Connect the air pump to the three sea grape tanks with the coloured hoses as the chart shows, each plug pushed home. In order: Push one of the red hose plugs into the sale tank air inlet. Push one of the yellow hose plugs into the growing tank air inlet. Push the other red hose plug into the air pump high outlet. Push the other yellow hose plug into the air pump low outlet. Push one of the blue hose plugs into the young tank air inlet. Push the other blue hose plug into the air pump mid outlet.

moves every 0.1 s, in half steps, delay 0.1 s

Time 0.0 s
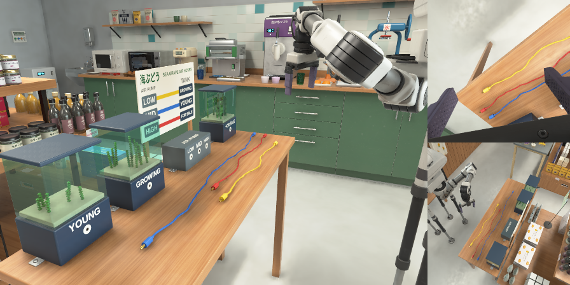C519 R574550518502599514421510440110e577516423

hold
B501502500
B505508500
B509517500
B514525500
B517531499
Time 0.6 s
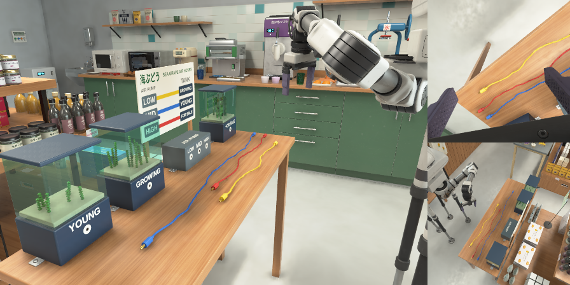C519 R569550514502599514421510440110e571516419

B520536499
B521539499
B522539500
B521538500
B519534500
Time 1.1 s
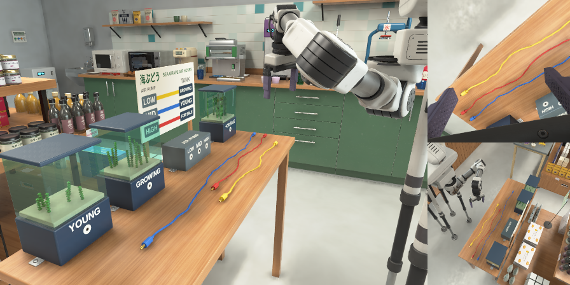C519 R551550501502599514421510440110e553516406

B516529499
B513523499
B509515500
B504506500
hold
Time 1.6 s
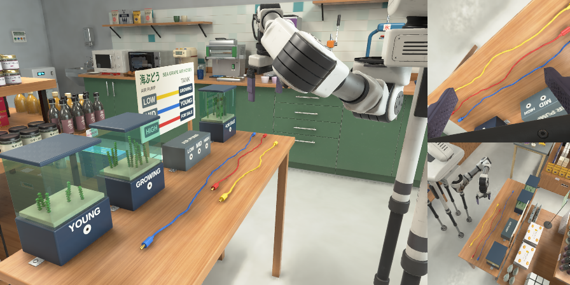C519 R541550494502599514421511440110e543516399

hold
hold
hold
hold
hold
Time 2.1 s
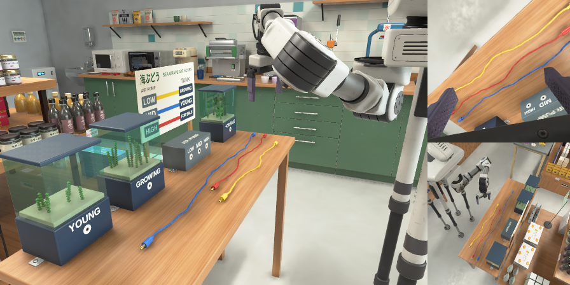C519 R542550494502599514421510440110e544516399

R501500502
R505502506502500496500
R515502519505502493500e495500507
R527504535510502487500e491498512
R543504548512502480500e485498520
R555502561515502473500e480498526
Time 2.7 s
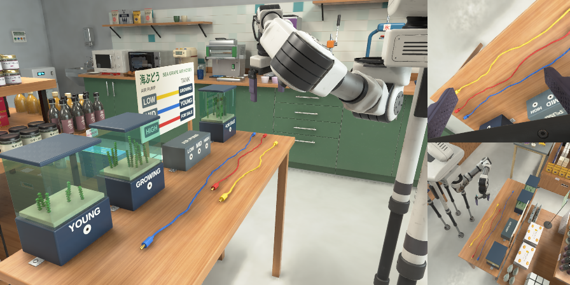C519 R546550500509598519421519442110e542516402

R567498572518502465500e478500533
R580492582521500458500e474500538
R590484589521496453500e472500542
R598474593520492448500e470502549
R602464598517488441500e469502555
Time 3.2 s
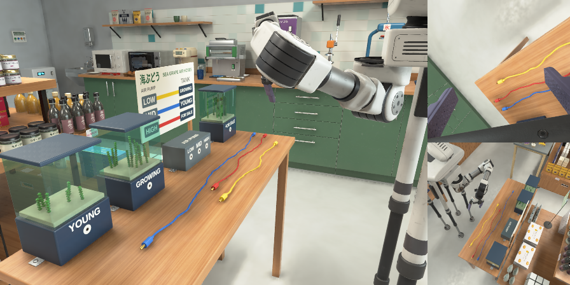C519 R565548520541584535434554447110e535515413

R600454602515484435500e470500562
R593448605511478430500e472500565
R582442608504472428500e472500565
R568444609499466427500e476502573
R552450614492460428500e478502576
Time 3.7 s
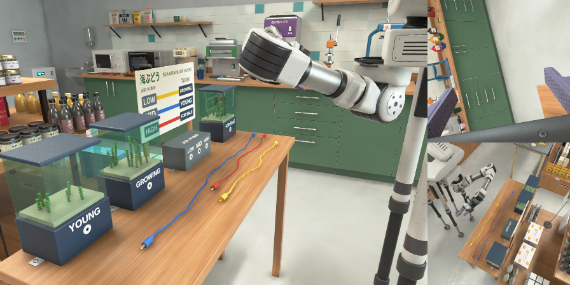C519 R589536548571546553487583446110e527514431

R535464615484456428500e482502578
R517482616477452432500e486500577
R503504614469450435500e492500580
R492528610464448442500e495498581
R482554600459446448500
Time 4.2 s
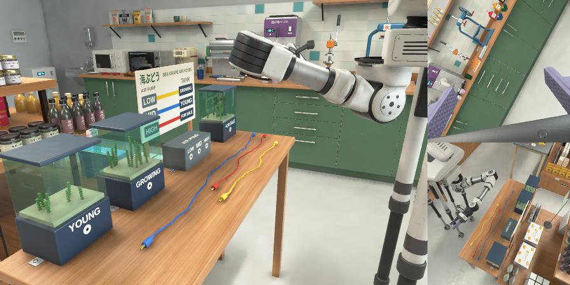C519 R595531578562516577557558442110e524514452

R478576586457444455500
R475592568454444465500e507498573
R474604551452446471500e510494568
R472610532453450479500e513496566
R474610515456452483500e514494560
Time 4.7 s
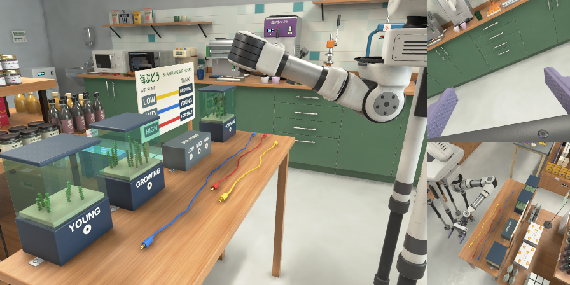C519 R589553596529533590593512466110e525514470

R477604500459456489500e516494556
R481596489461462495500e517494550
R481584482465466497500e516494543
R484570480469472499500
R488556479476478501500
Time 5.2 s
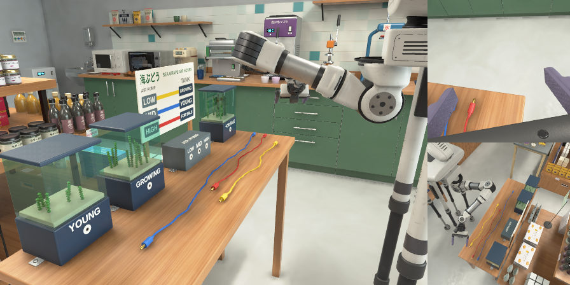C519 R583578595502561579600498499110e529513483

R491544479481482502500
R495530484486488501500
R498516491491494502500
R498504497
hold
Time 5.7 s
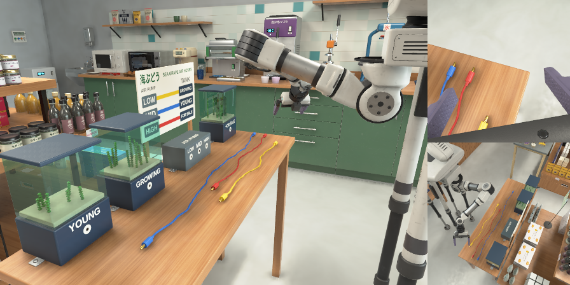C519 R582587591492571570599500511110e531512486

hold
R497502502499502498460
R473516508494512499460e482530484
R447532516490522500460e469554471
R432542520484532500460e473548473
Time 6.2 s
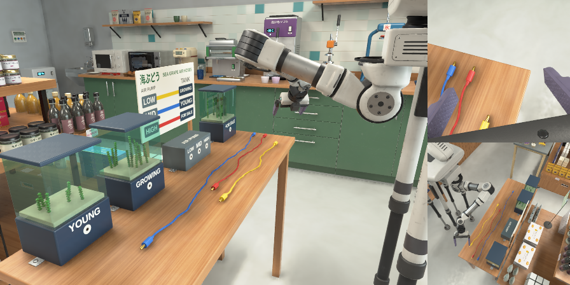C519 R578589592496573568600500505094e527517483

R432544520481540502460e489520486
R433544522482542504460
R432548523482544504472
R443554524482542504500
R464560526485536507500
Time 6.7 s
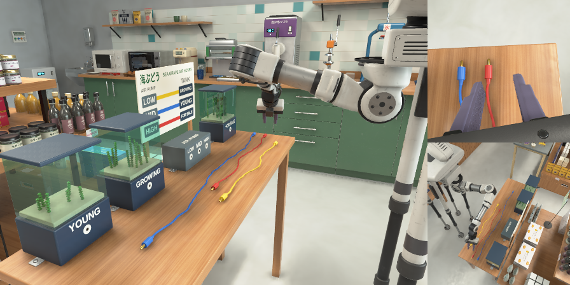C519 R560601597517583553596500470030e525529484

R483552524489526506500e507550538
R493528513
R497508502498504501500
hold
R500500500
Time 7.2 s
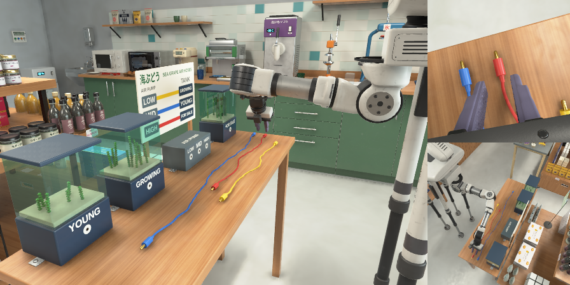C519 R556610601522587544590500456030e525536489

R502504506
R510516515500498500500
R516528523500496500500
R517532525
R514528522501496502500
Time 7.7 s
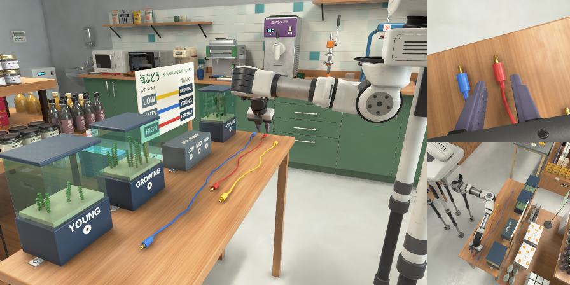C519 R559614604522587545590500457030e527539494

R511524517
R507522512500498500500e509504518
R503518510e506508511
R502510506e503508508
Re501502502
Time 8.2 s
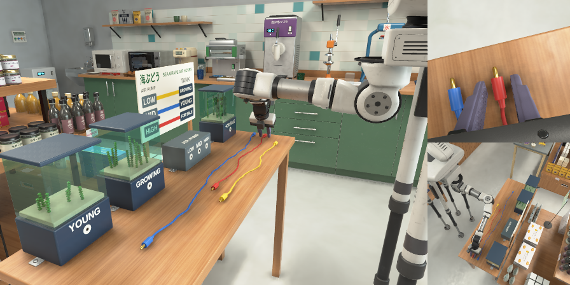C519 R560619608521587545591500459030e529541497

hold
hold
hold
R498506497500500500469
R494502492
R494502489
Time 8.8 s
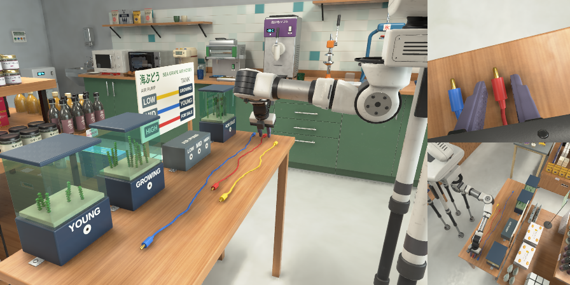C519 R560619608521587546591500459030e529540497

hold
R499502498
hold
hold
hold
R498484501500494500500
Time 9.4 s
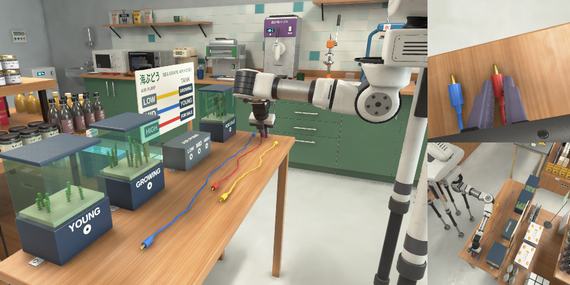C519 R560619606521587545591500459013e528540496

R496468501500486500500
R491460502500470500500
R488466501500454500500e512434506
R485474504500446500500e519430511
R482478504500446500500e522440516
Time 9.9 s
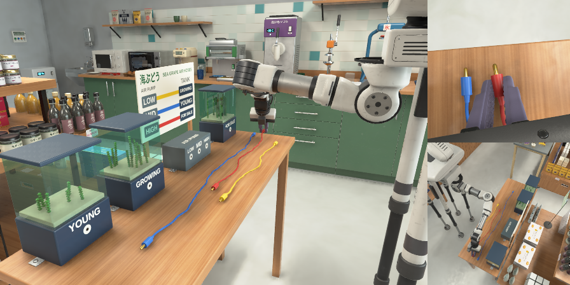C519 R558611607508587549599500483013e530527497

R480484503500446500500e522456518
R474486503500444500500e522468521
R474492503500444500500e520480522
R473496501500446500500e513498520
R473498501500446500500e508516519
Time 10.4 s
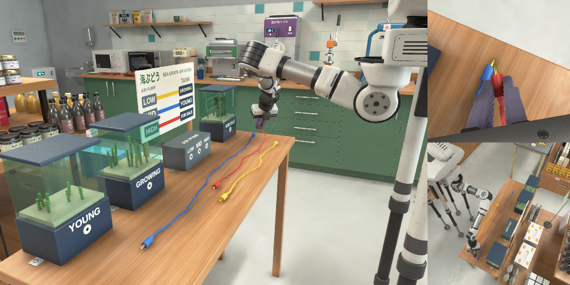C519 R551608607484586548595500532013e535520502

R471498502499444498500e511516524
R471498502500444500500e519508531
R471498502500444500500e523504533
R473500501500446500500e526506536
R470500503500446500500e527510537
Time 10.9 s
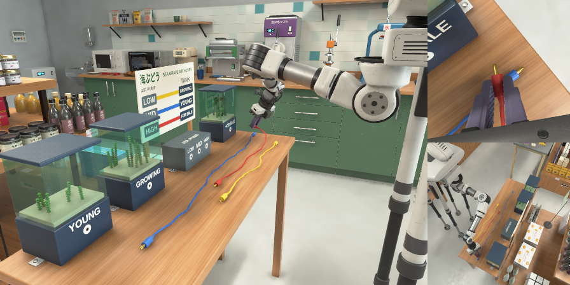C519 R544607608463587534568500574013e540523509

R465498507500452500500e523514533
R465500510500462500500e519516528
R477500506500480500500e511506514
R492500503
hold
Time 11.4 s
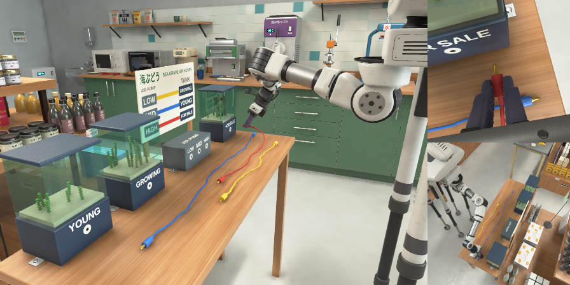C519 R537607609454587520541500591013e544526515

R500500500500500500500
hold
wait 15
R488502484
R477504470
R468504462500498500500
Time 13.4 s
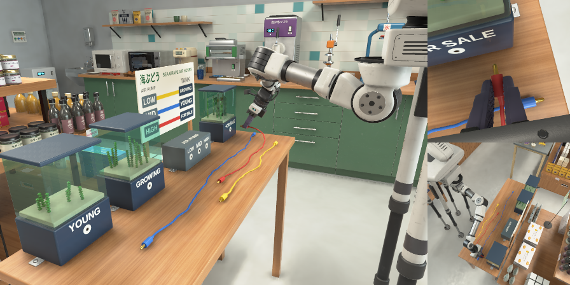C519 R534607606454587521541500591013e541525512

R469504463
R471506472e483492475
R471506482
R475504491
R479504499
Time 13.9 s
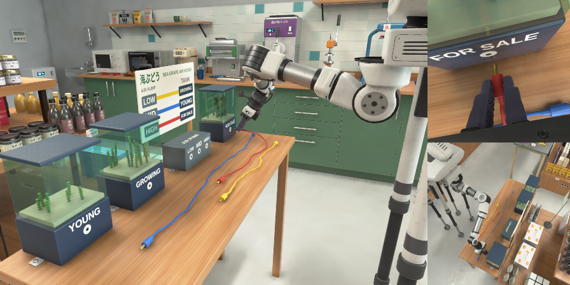C519 R527609600454587520540500592013e537524506

R488502501
hold
hold
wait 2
R494500502
R491500505
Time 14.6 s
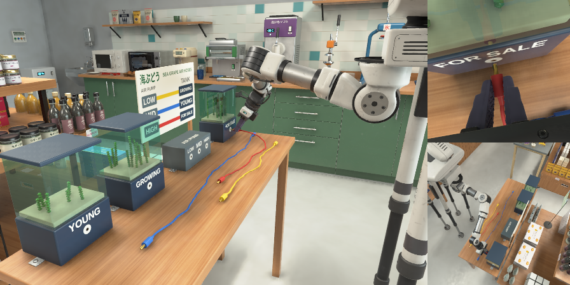C519 R525609600454587520540500592013e537525506

R489500506
R491500505
R491500505
R487500506
R485500507
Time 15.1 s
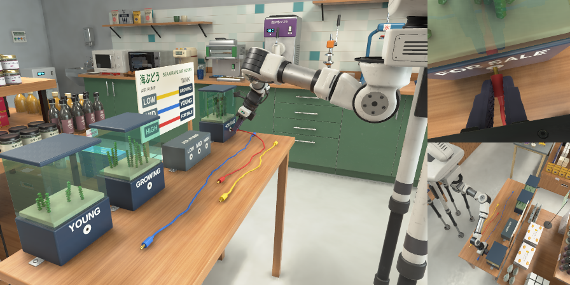C519 R523609601455587520540500592013e537526506

R482500506502500503500
R482500506
R479500506
R475500507
R471500508502498506500e504498505
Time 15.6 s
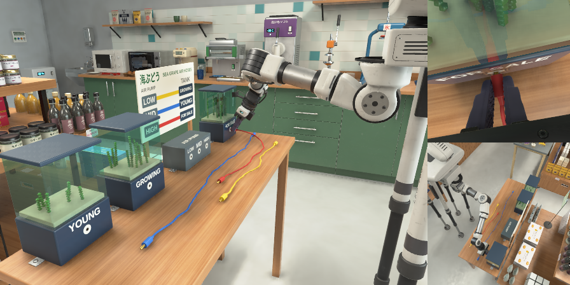C519 R521609602455587520540500592013e536527506

R474500505502498506500
hold
hold
R487500503502500503500
R496500501
R503500500501500502500
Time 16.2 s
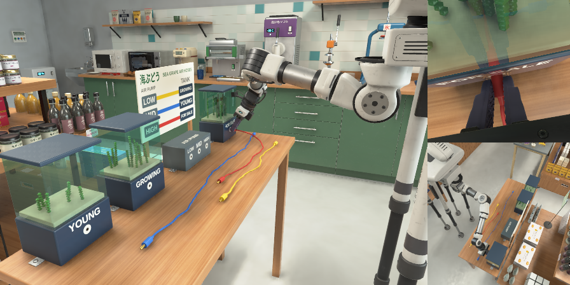C519 R521609602455587520540500591013e537526506

R504498499500500500500
hold
hold
R502500499500500500518
hold
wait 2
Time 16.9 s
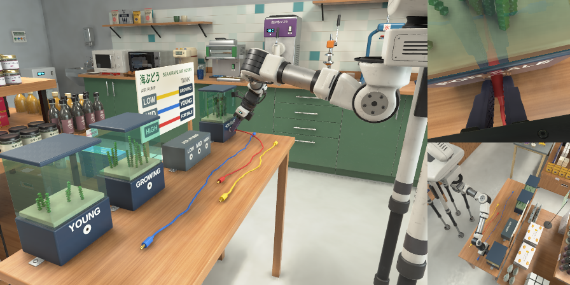C519 R521609602455587520541500591021e537526506

hold
R500500500
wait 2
R512474486500498500500
R523450464500494500500e497452477
R518446430500484500500e484454454
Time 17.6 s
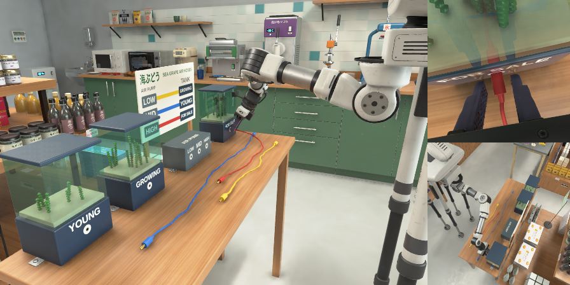C519 R523606600454587520540500592031e536522503

R509462401500476500500e468476433
R494482382500470500500e454504419
R486494376499464498500e460500420
R482502374499460498500
R481502372497458500500e469508422
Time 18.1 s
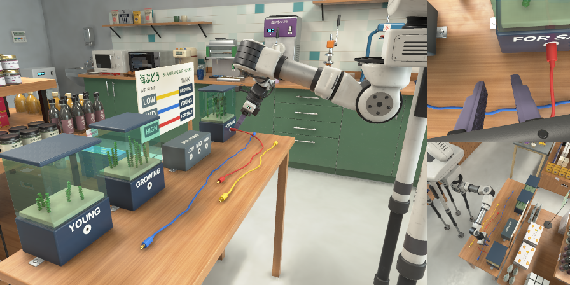C519 R523599573451587508516499599031e527518484

R483502371497456500500
R483504371499456498500
R483504371499454498500e487490419
R484502373499452498500e493488419
R484502373499452498500e497488418
